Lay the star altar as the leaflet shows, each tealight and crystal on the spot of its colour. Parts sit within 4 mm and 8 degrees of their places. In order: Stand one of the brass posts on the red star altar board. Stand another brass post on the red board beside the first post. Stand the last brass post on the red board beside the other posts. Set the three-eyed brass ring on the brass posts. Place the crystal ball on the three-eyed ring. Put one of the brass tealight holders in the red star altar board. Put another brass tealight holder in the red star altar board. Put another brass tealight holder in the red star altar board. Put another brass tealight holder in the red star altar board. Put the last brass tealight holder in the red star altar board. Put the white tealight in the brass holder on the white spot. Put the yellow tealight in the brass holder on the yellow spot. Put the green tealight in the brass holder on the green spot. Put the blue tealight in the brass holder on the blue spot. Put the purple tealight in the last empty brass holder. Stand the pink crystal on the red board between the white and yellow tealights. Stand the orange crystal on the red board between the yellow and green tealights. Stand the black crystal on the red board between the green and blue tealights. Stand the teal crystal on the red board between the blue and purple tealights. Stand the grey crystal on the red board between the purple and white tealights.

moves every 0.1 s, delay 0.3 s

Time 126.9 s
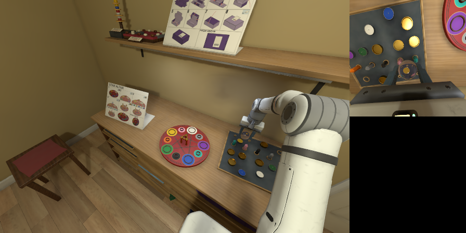C540 R609649377501600500417500555049e578543302

R442501507
R442501507
R441502507
R441502507
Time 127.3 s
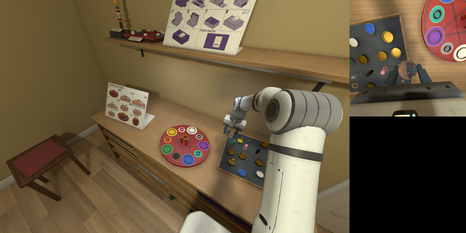C540 R586649380501600500417501555049e567540303

R442503508
R442503508
R442505507
R442505507500499501500
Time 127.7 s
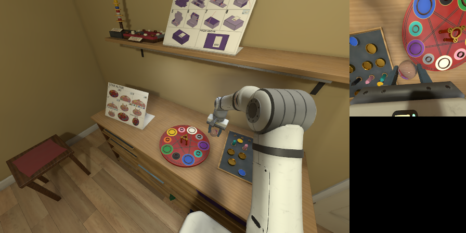C540 R562650383501600500417501555049e556540304

R446506506
R452508506
R461509505
R470511504
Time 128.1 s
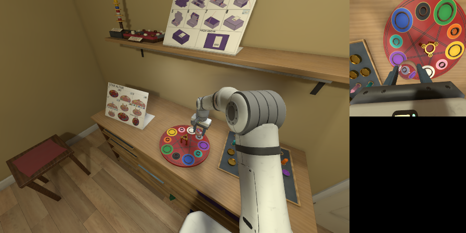C540 R539652386501600500416501555049e546543307

R481511502
R492511501
R499507500
R501503500
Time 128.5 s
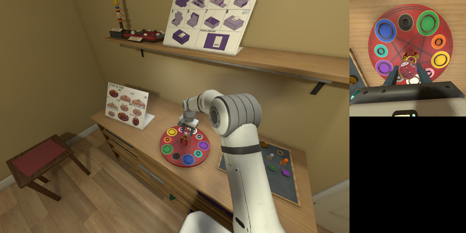C540 R523656388500600500416501555049e538547310

hold
hold
hold
hold
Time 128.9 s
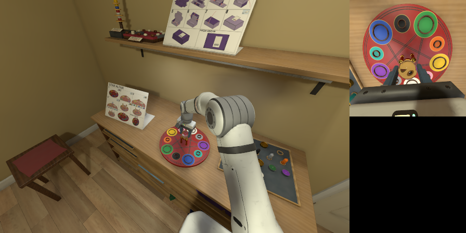C540 R520659388500600500416500555049e536549311

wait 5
R500500500
R500501500
R500503500
R500504500
R500505500
R500505500
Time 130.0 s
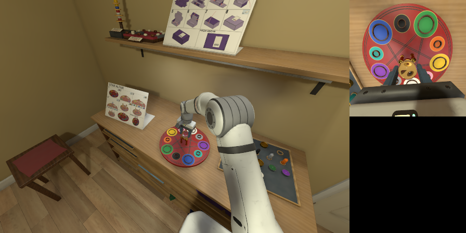C540 R520660388500600500416500555049e536550312

R500504500
R500499500
hold
hold
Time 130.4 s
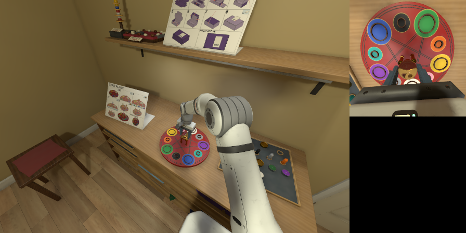C540 R520662388500600500416500555049e536551312

hold
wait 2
R500499500500500500513
R500500499
hold
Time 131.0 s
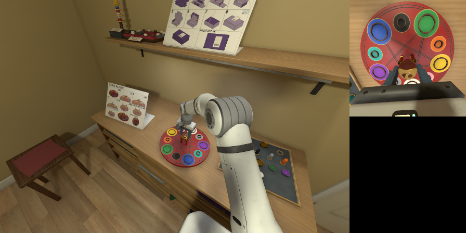C540 R520662388500600500416500555049e536551312

hold
hold
R500497500
R500493500
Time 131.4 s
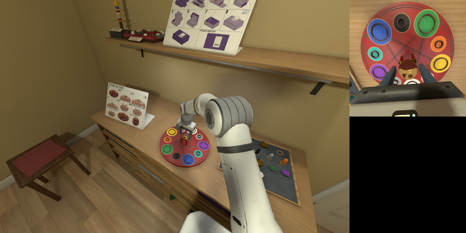C540 R520662388500600500416500555062e536551312

R500485500
R500478500
R502469499
R505461497
R518465490
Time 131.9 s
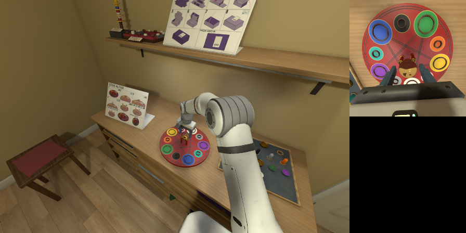C540 R520659388500600500416500555062e536549311

R535476481
R548488475
R552493473
R552496473
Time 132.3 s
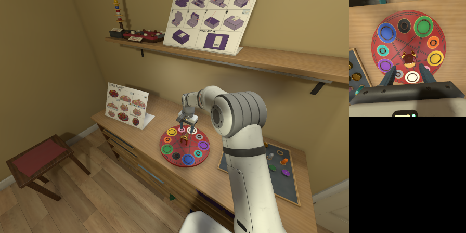C540 R523646387500600500416500554062e539543306

R552498472
R552499473
R552501473
R551506473
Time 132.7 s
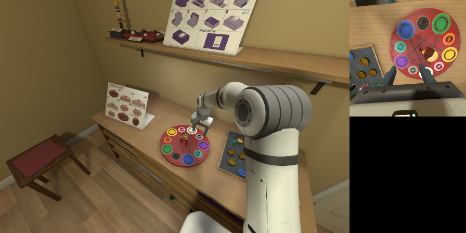C540 R543642376500600500416500555062e548534297

R551511473500500499500
R549518475
R546524476
R542532478
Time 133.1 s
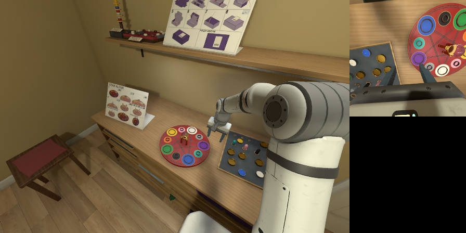C540 R563643366499600500416499555062e557529290

R538538481
R530541485
R521541490
R512536494
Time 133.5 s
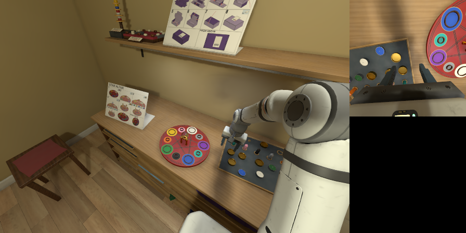C540 R582652356500600500416500554062e565530289

R506531497
R502522499
R500515500
R500508500
